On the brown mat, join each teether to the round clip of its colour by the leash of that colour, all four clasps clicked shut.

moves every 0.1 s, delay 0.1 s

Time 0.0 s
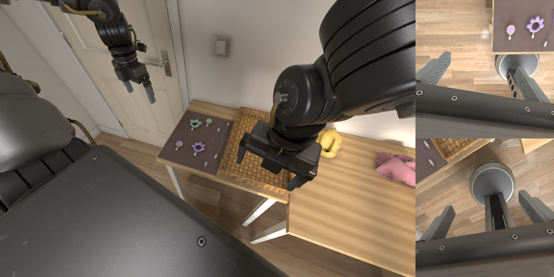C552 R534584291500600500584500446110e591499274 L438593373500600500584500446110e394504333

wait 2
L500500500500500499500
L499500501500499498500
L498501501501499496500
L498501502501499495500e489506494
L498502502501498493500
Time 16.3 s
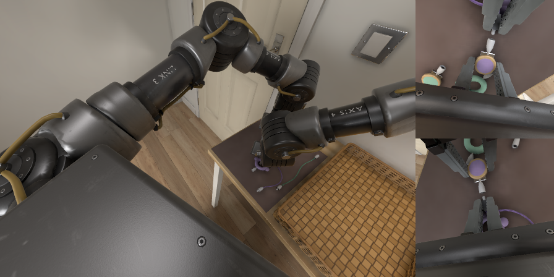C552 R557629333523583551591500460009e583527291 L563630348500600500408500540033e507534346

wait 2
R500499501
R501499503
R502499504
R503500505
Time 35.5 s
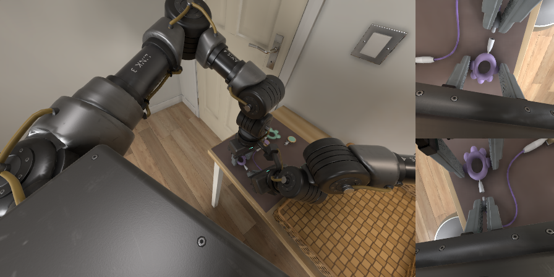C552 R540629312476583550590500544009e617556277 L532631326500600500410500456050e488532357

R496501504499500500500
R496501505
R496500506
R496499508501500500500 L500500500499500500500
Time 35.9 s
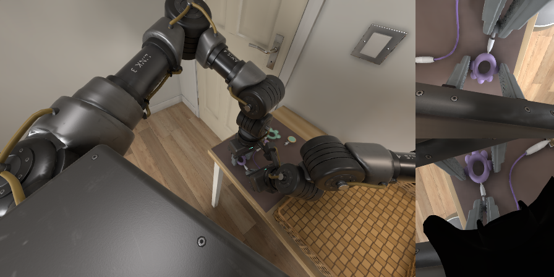C552 R538630314476584549590500544009e615556278 L532631326500600500410500456050e488532357

R495499510
R495498511502500501500 L501500499498500499500
R494498512
R494498511503501502500 L503499495497501498500
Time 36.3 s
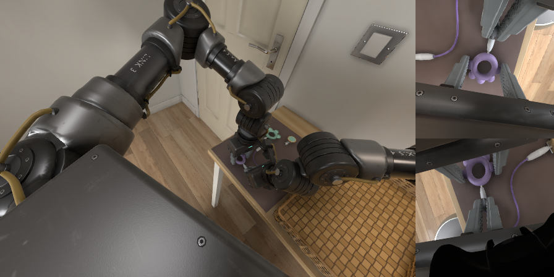C552 R537630316476584549590500544009e614556279 L532631328500600500410500456055e487532357

R495498509
hold
R497498507503500501500
R497498506
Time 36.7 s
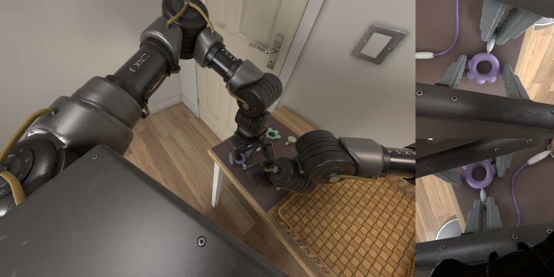C552 R537629317476583550590500543009e613556280 L531631328500600500410500456063e487532357

hold
hold
R498499503
R499499500502500501500 L503500492498500499500
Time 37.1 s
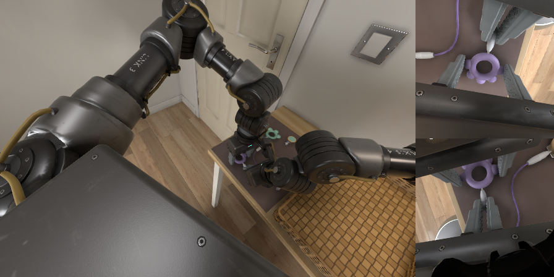C552 R537629317476583550590500543009e614556279 L532631328500600500410500456067e487532357

R501499496501500501500 L503500492499500500500
R502500495500500500500 L503500494500500500500
R503500495
R502500496
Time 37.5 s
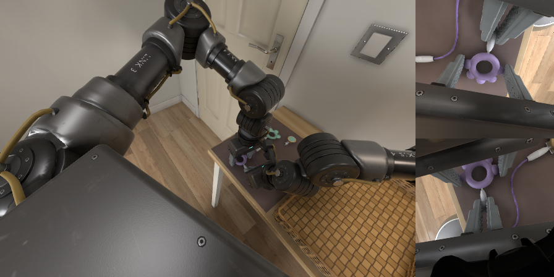C552 R538629315476583550590500543009e614556279 L532631326500600500410500457068e488532357

R501500497
L499500501
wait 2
R500503500499500500500 L499503501
R500505501 L499505501
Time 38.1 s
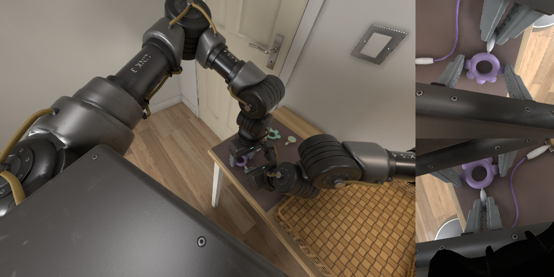C552 R538629315476583551590499543009e615557279 L533631326500600499410500457068e488533357

R500506501 L499506501
R500504500500500500513 L500504501500500500514
L500502500
hold
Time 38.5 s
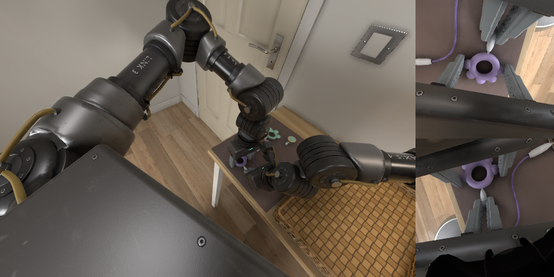C552 R538631315476583550590500543020e615558278 L532633326500600499410500456073e488534357

R500500500
hold
L500500500
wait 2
R500498499500499500500 L500496500
R501495499500497500500 L500492500
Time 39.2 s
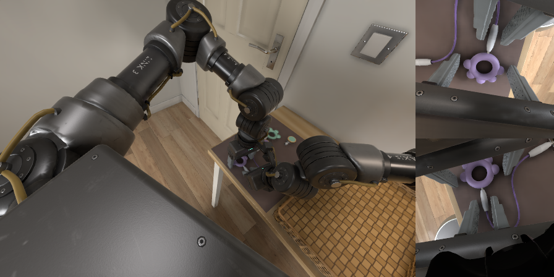C552 R538632315476583550590500543022e615558278 L532633326500600499410500456082e488534357

R504492498500492500500e513495490 L503486503500504500500
R507491496500485500507e522497481 L508484506500509500488
R512492493500477500500e533501471 L516485514501517501500
R515493490500471501500 L524488520501525501500
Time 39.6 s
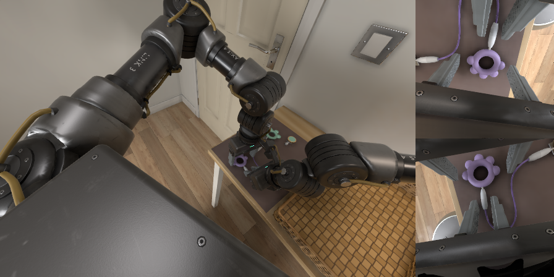C552 R540629314470583546583500556022e623558272 L534628328500600499407500463081e489529356

R518494489500465501500 L531493527500534500500
R520494488500460501500 L537495531500540500500
R520494488501457501500 L540497535500544500500e525494484
R521494487501456501500 L541498536500546500500e529493480
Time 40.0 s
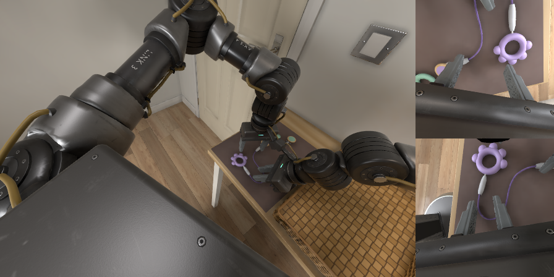C552 R546626310451583526548500588029e634557260 L547625339499600500400499509070e496527351

R521494486500456501500 L541498536500546499500e531496478
R520494487500457500500 L539497534500544499500e532501477
R519494487500458500500 L535497531501540499500e529508480
R518495488500461500500 L529498526501533499500e525514484
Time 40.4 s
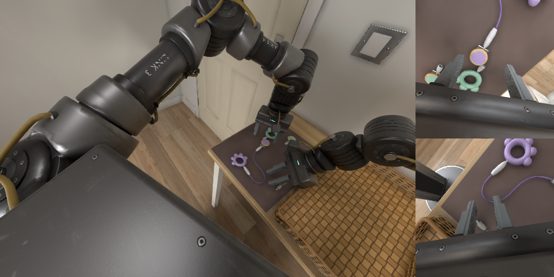C552 R555624305444582496492500600029e632549262 L562624352499600500423500564070e508527343

R516495489499466501500 L520500518501523499500e520515488
R513496492499472500500 L513500511500515500500e513511491
R509497494500481500500 L506500505
R505498496500488500500
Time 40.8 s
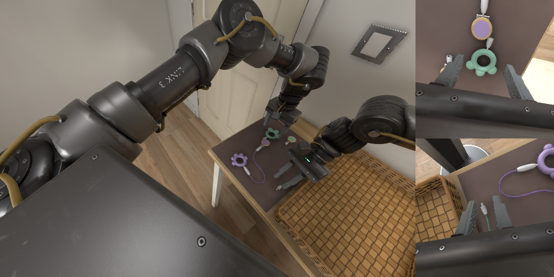C552 R561622301450582472451500587029e625541269 L570623359499600500445500584070e514531339

R503500497500494500500 L500500500501500500500
R501500499
hold
hold
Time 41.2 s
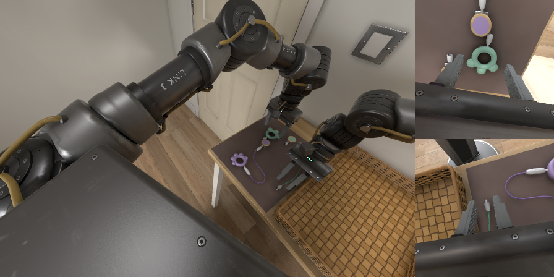C552 R562622300452582468444500583029e624540270 L570623359499600501446499584070e514531339

R500505500 L499505500
R500511500500499500500 L499511500500500499500
R500517500 L499517500
R500519500 L500519501e499517505
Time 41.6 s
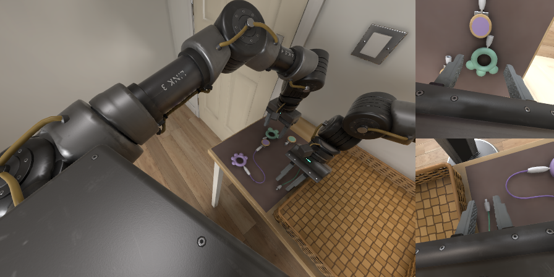C552 R562625300453582468444500583029e624543271 L570627359500600500446500584070e513533340

R500517500 L500517500e500518504
R500513499 L500513499499500500500
R500508499 L499507500
R500504500 L500504500
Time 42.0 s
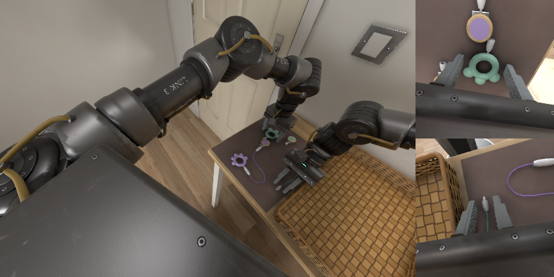C552 R562631300453582467443500583029e623546272 L570632359500600500446500584070e514539341

R500502500
hold
hold
R500499500500500500471 L500499500500500500460
L500500500500500500460
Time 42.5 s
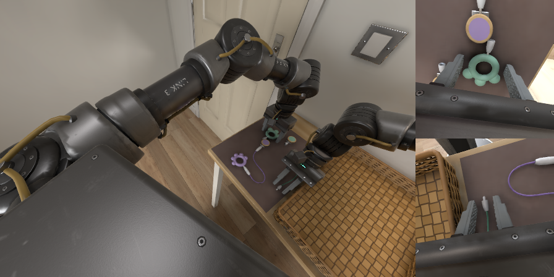C552 R562632300453582468444500583029e623547272 L570633359500600500446500584070e514539341

L499500500500500500460
L500500500500501500466
hold
L500500500
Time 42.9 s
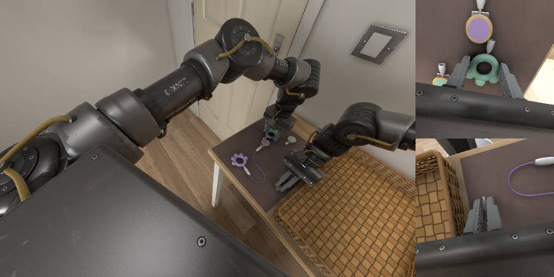C552 R562631300453582468444500583009e623547272 L570633359500600500446500584045e514539341

hold
hold
hold
hold
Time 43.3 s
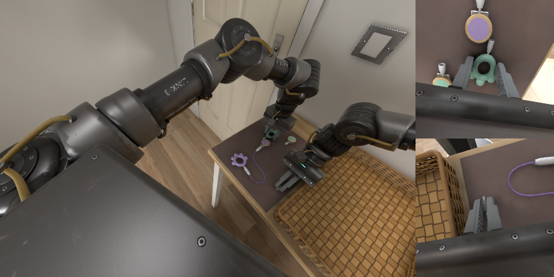C552 R562631300453582468444500583009e623547272 L570633359500600500446500584038e514539341

hold
R500498500500501499500 L500497500
R500495501500504499500 L500494500
R500493502500510500500 L500490499500499500500
R501493503500516500500e516503483 L499489497500498500500
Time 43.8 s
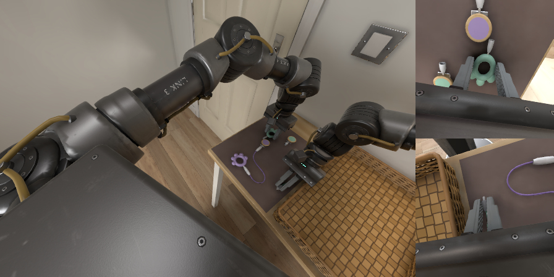C552 R562630300452582470448501586009e625546270 L570631359500600500446500584037e514538341

R501495505500525500500e524508475 L498491494500493500500
R502497507501532500500e529514467 L497495489500487500500
R502499508501539500500e531519462 L494498483500479500500
R502499509501543500500 L493499475500472500500
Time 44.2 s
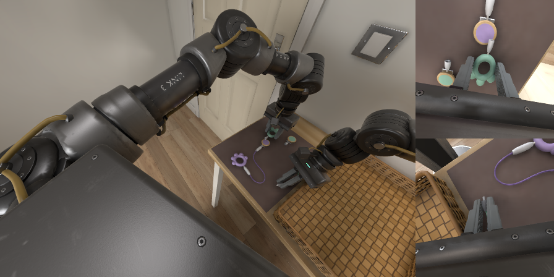C552 R563629303444583492486500599009e635551258 L568628355500600500433500574037e511536343

R502499510500545500500 L490500469500465500500
R502500510500546500500 L488501465500460500500
R502500510500546500500 L488500464500457500500e492500506
R502500509500545499500e504507492 L489500463499457500500e496497502
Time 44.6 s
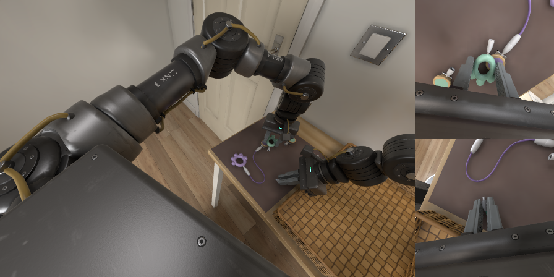C552 R564629307450583526546500589009e642559247 L565629342501600501405501532037e507538346

R502499509500544499500e497501505 L489500465499458501500e499494499
R502499509500542499500e491497516 L490500468499461501500e500498499
R502500509500536500500e487495522 L491502474500469500500e500501500
R501501507500529500500 L493505480500476500500e502503499
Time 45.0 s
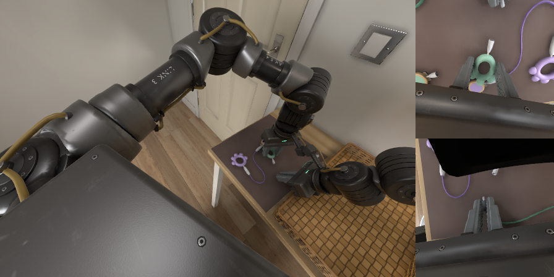C552 R564629310472583548586500552009e640558252 L561629330500600501402500481037e507537347

R501502505500520500500 L496505487500484500500e502498498
R501501503500512500500 L498504493499491500500e503497497
R501501501500506500500 L499502497
hold
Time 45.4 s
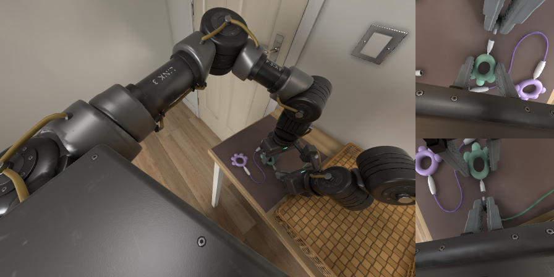C552 R565629312482583553594500533009e636556258 L560631326500600500406500467037e507536346

hold
hold
R500500502
R499500504
R498500505
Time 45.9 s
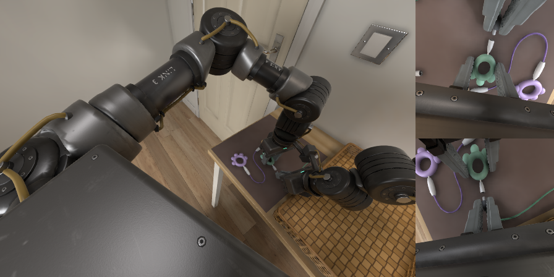C552 R565629312482583553594500533009e635556258 L560631326500600500406500467037e507536346

R497500506
R497500508
R496499511 L500500499499500500500
R496499512502500500500 L501499498
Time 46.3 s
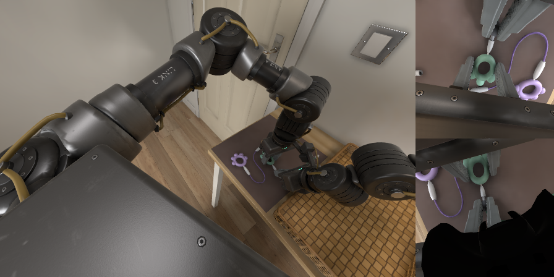C552 R564629314482583552594500533009e634556260 L559631327500600500406500467037e507536346

R496498513 L502499497497501499500
R496498512503501501500
R496497511
R497498509 L503500491497501499500
